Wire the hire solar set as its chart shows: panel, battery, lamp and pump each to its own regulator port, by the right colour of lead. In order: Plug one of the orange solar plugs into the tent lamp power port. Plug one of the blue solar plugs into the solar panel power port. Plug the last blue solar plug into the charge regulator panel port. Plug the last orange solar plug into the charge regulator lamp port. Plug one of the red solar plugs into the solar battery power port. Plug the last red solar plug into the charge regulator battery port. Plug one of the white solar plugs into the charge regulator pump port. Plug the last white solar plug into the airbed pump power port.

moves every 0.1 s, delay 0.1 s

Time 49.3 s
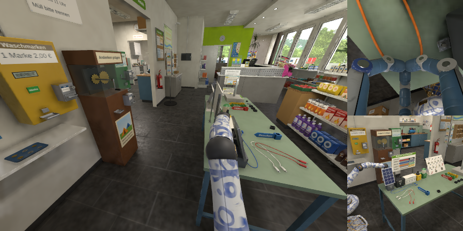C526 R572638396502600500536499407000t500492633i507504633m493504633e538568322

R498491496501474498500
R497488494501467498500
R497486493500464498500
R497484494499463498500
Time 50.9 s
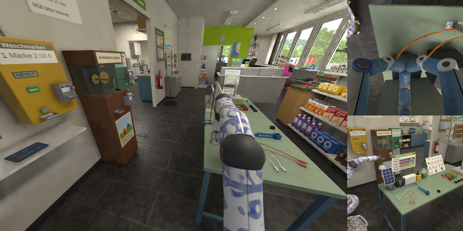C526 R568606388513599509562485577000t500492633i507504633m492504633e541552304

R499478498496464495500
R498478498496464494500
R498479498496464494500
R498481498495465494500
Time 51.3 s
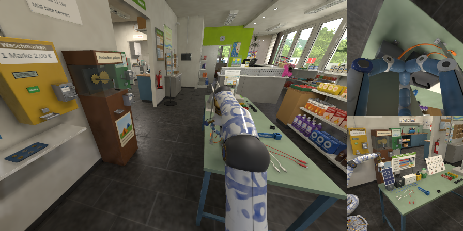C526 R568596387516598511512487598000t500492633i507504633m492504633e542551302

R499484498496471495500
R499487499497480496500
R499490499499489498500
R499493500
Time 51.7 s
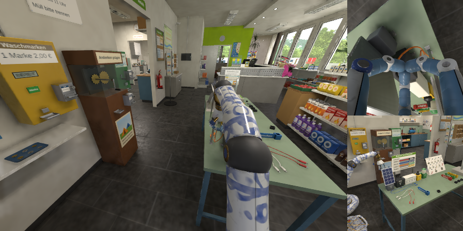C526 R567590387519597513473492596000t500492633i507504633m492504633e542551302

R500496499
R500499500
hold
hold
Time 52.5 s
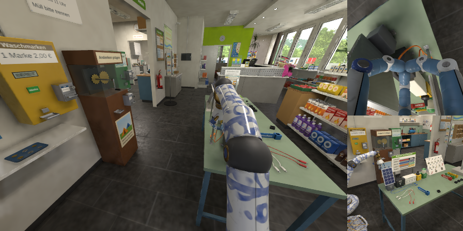C526 R567588387518597513472492596000t500492633i507504633m492504633e542551302

R500488500e499486500
R500483500e500481500
R501480500e500480500
R501476499e500480501
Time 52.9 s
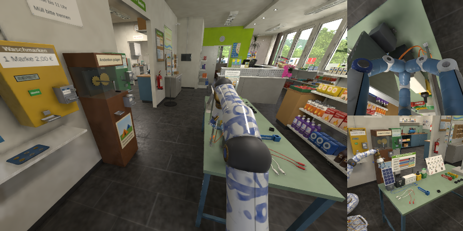C526 R567588387518597513472492596000t500492633i507504633m492504633e542552302

R500475499e500481502
R500476500e500482502
R500480501e500481501
R500481500e500480500
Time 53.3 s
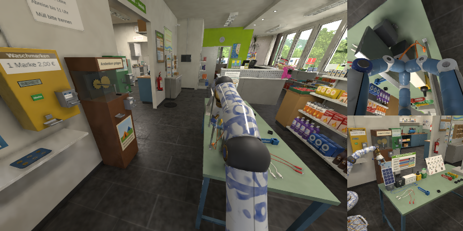C526 R567586387518597513472492596000t500492633i507504633m492504633e542552302

R500480500e500480500
R500480500e500480500
R500480500e500480500
R500480500e500480500
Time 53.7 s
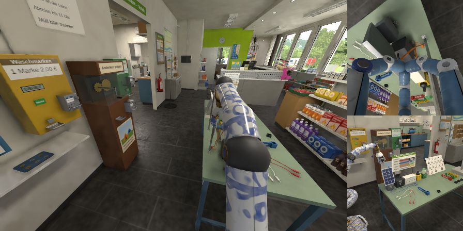C526 R567587387518597513472492596000t500492633i507504633m492504633e542552303

R500481500e500480500
R500481500e500480500
R500479500e500480500
R500480500e500479500
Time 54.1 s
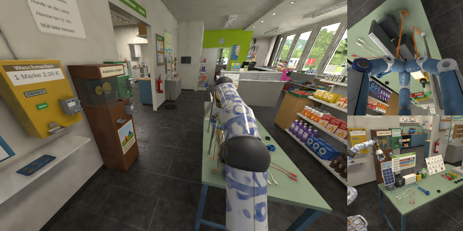C526 R567587387518597513472492596000t500492633i507504633m492504633e542552303

R500480500e500479500
R500479500e500480500
R500480500e500480500
R500481500e500480500
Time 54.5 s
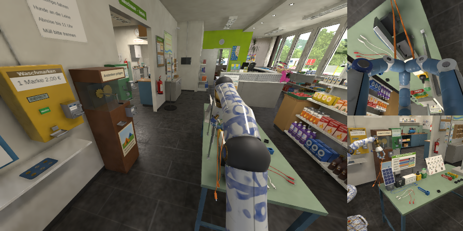C526 R567587387518597513472492596000t500492633i507504633m492504633e542552303

R500479500e500480500
R500479499e500480500
R500480499e500480500
R500480500e500480500
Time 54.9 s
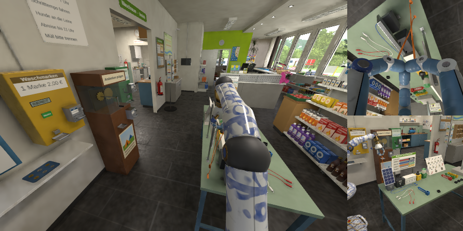C526 R567587387518597513472492596000t500492633i507504633m492504633e542552302

R500480500e500480501
R500481500e500480500
R500483500e500479499
R500487500e500480498
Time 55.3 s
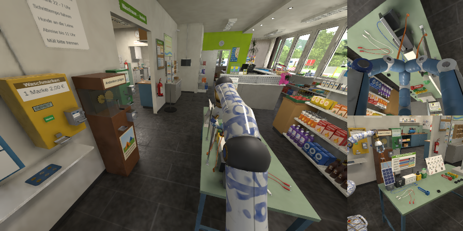C526 R567587387518597513472492596000t500492633i507504633m492504633e542552302

R500492500e500488499
hold
hold
hold
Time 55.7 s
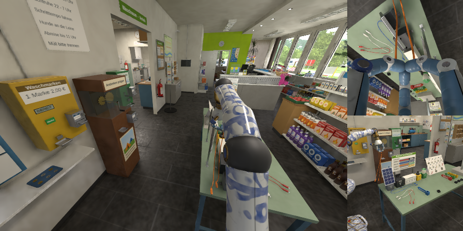C526 R567588387518597513472492596000t500492633i507504633m492504633e542551302

hold
hold
hold
hold
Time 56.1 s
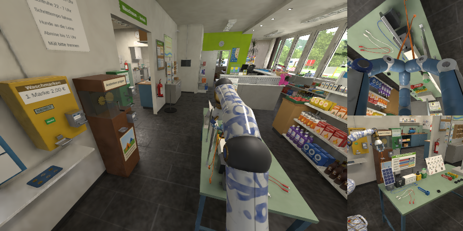C526 R567588387518597513472492596000t500492633i507504633m492504633e542551302

hold
hold
hold
hold
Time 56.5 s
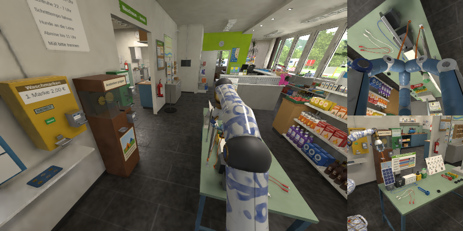C526 R567588387518597513472492596000t500492633i507504633m492504633e542551302

hold
hold
hold
hold
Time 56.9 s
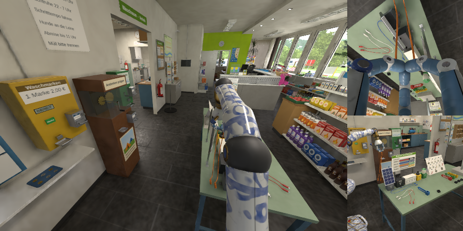C526 R567588387518597513472492596000t500492633i507504633m492504633e542551302

hold
hold
hold
hold
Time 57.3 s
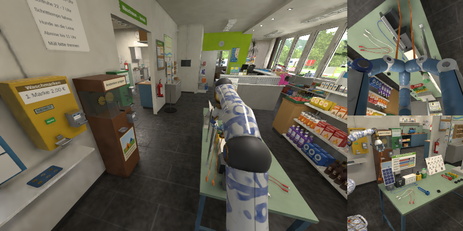C526 R567588387518597513472492596000t500492633i507504633m492504633e542551302

hold
hold
hold
hold
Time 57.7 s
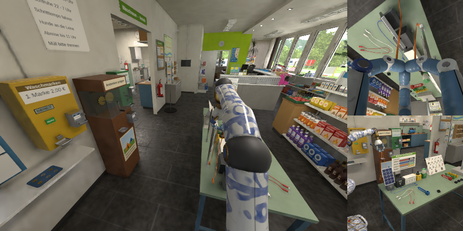C526 R567588387518597513472492596000t500492633i507504633m492504633e542551302

hold
hold
hold
hold
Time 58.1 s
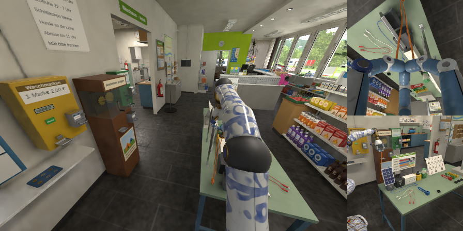C526 R567588387518597513472492596000t500492633i507504633m492504633e542551302

hold
hold
hold
hold
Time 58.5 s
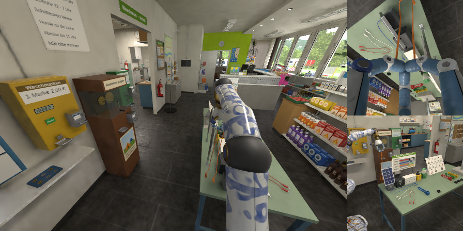C526 R567588387518597513472492596000t500492633i507504633m492504633e542551302

hold
hold
R499497490499499501500
R498494480498498502500
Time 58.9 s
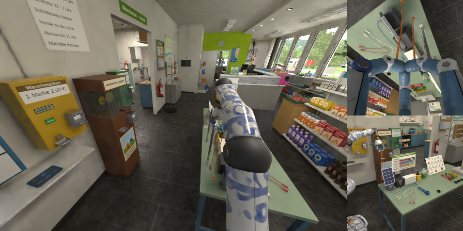C526 R567588386518597513472492596000t500492633i507504633m492504633e542551302

R498491474497496502500
R499491473496496503500
R501491473496495504500
R503491473496495504500
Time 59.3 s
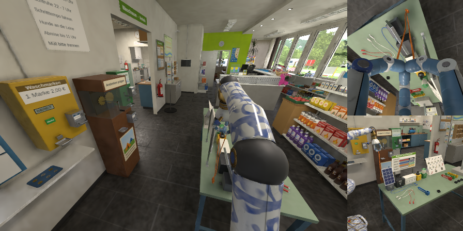C526 R566585375514599510467495594000t500492633i507504633m492503633e542547294

R506491474496495504500
R509491475496495504500
R512491475496495504500
R514491476496495503500
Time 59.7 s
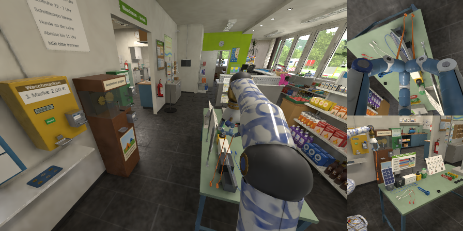C526 R569581364507600506460498591000t500492633i507504633m492503633e543544286

R516492478496495504500
R518493480496496504500
R518494481497497503500
R516495484498497502500
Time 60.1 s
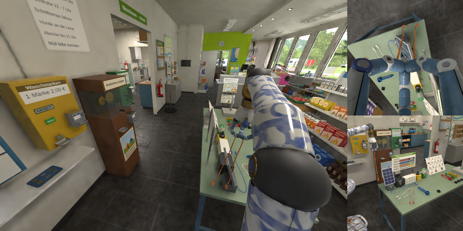C526 R576578354501600501454500589000t500492633i507504633m492503633e545543283

R510496490
hold
hold
hold
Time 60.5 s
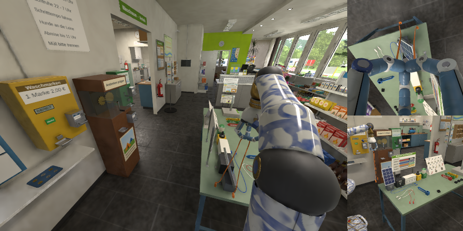C526 R579577350500600500452500588000t500492633i507504633m492503633e546542282

hold
B500499500
B499496501
B497492502
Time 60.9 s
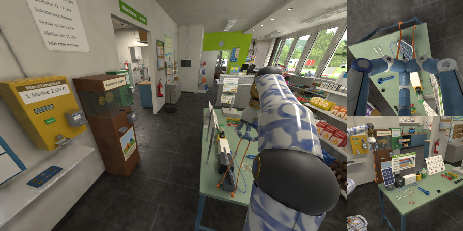C526 R579577350500600500452500588000t500492633i507504633m492503633e546542282

B496488503
B495484503
B494481504
B493478505
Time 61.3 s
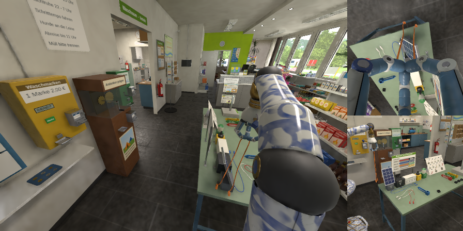C526 R579577350500600500452500588000t500492633i507504633m492503633e545542282

B493475505
B492471506
B490468507
B489466507
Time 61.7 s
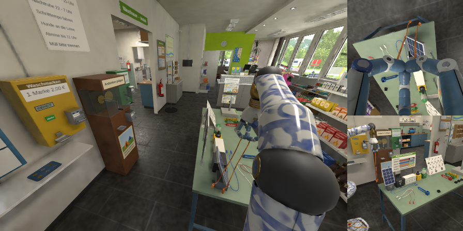C526 R579577350500600500452500588000t500492633i506504633m492503633e545542282

B489463508
B488460508
B487459509
B487457509
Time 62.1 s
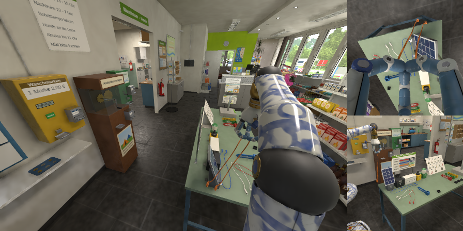C526 R579577350500600500452500588000t500492633i506504633m492503633e544542282

B487455509
B486453510
B485451511
B485451511
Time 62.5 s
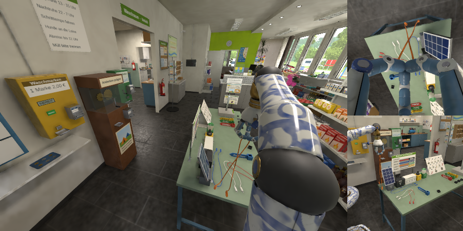C526 R579577350500600500452500588000t500492633i506504633m492503633e544542283

B485450510
B485450510
B485450511
B485449511
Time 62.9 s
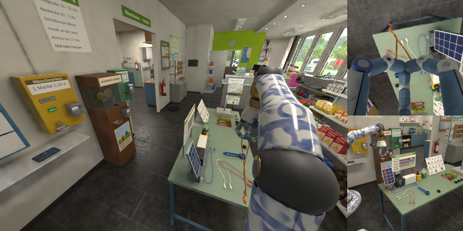C526 R579577350500600500452500588000t500492633i506504633m492503633e543543283

B485449510
B485450510
B485451511
B485452510
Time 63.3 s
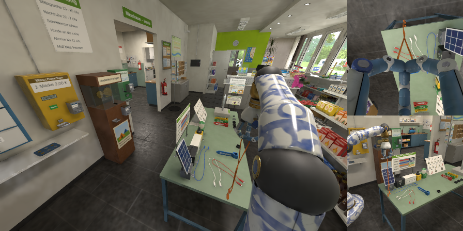C526 R579577350500600500452500588000t500492633i506504633m492503633e544542283

R500500500 B486454510
B487455510
B487457509
B487459508
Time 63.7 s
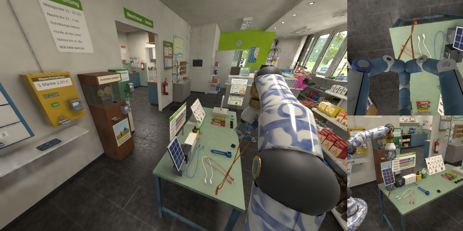C526 R579577350500600500452500588000t500492633i506504633m492503633e544542282

B488461508
B489464508
B490467507
B491469506
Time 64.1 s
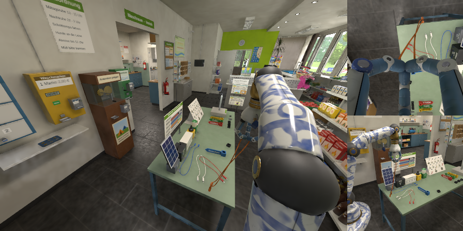C526 R579577350500600500452500588000t500492633i506504633m492503633e544543282

B491472506
B492475506
B494479505
B495482504
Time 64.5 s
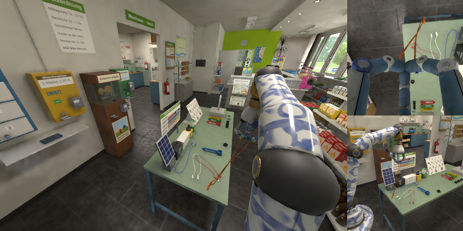C526 R579577350500600500452500588000t500492633i506504633m492503633e545542282

B495485503
B496489502
B498493501
hold
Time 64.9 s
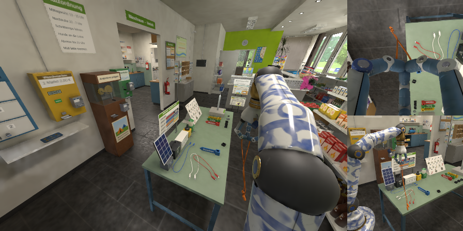C526 R579577350500600500452500588000t500492633i506504633m492503633e546543282

B499498502
B499495505
B499490509
B498485513
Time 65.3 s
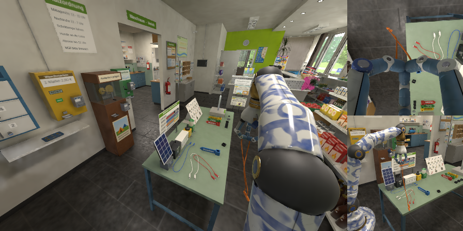C526 R579577350500600500452500588000t500492633i506504633m492503633e546542282

B497480518
B496475523
B496470527
B495466530
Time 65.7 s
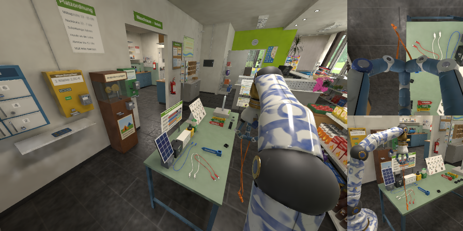C526 R579577350500600500452500588000t500492633i506504633m492503633e545542282

B495463533
B495459537
B495455540
B494453542
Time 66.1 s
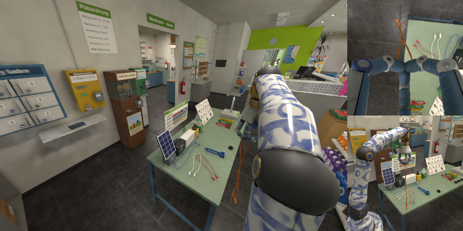C526 R579577350500600500452500588000t500492633i506504633m492503633e545542282

B494451544
B494449546
B493447548
B493447548
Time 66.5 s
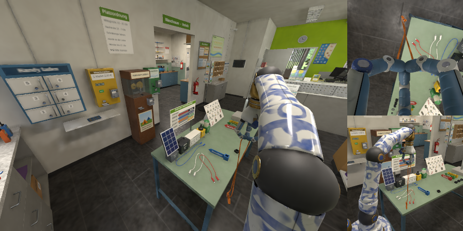C526 R579577350500600500452500588000t500492633i506504633m492503633e544542282

B494447547
B494447547
B494448547
B494449546
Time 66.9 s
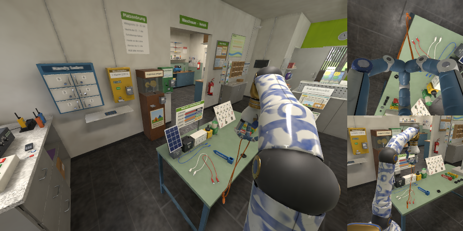C526 R579577350500600500452500588000t500492633i506504633m492503633e544542282

B494451544
B494453542
B494456540
B494459537
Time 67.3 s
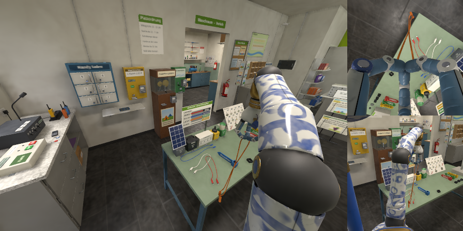C526 R579577350500600500452500588000t500492633i506504633m492503633e544542282

B495463533
B496467529
B496471526
B496476522
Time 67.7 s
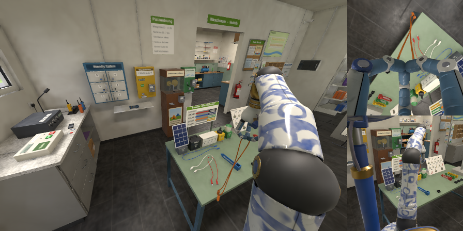C526 R579577350500600500452500588000t500492633i506504633m492503633e545542282

B497481518
B498485513
B499490508
B499496504
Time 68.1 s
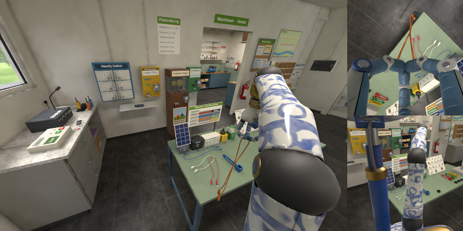C526 R579577350500600500452500588000t500492633i506504633m492503633e546542282

B501497502
B504492503
B507485505
B509479508
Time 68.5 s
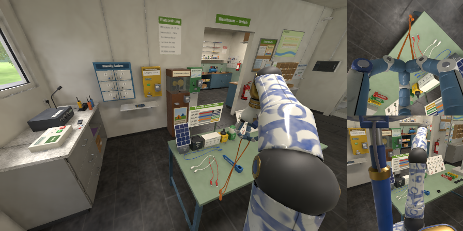C526 R579577350500600500452500588000t500492633i506504633m492503633e546542281

B512473510
B516467512
B519460515
B521455517
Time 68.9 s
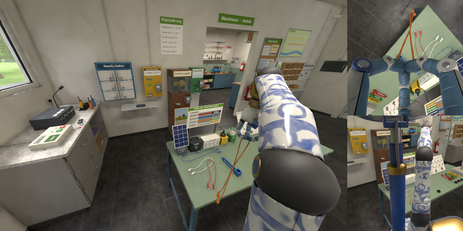C526 R579577350500600500452500588000t500492633i506504633m492503633e544542281

B523451518
B525446520
B527443522
B529440523
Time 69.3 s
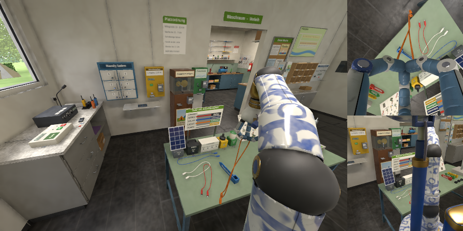C526 R579577350500600500452500588000t500492633i506505633m492503633e544542280

B530437523
B530436524
B531435524
B531435524
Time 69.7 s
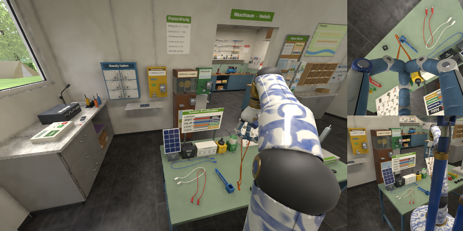C526 R579577350500600500452500588000t500492633i506505633m492503633e543543280

B531436524
B530437524
B529439523
B527442522
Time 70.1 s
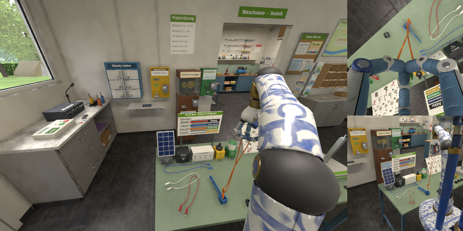C526 R579577350500600500452500588000t500492633i506505633m492503633e543542280

B526445521
B524449519
B522453517
B519458515
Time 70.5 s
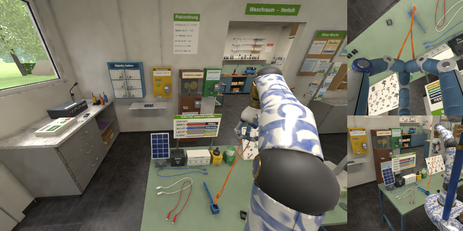C526 R579577350500600500452500588000t500492633i506505633m492503633e544542280

B517464514
B514470511
B511476509
B508483507
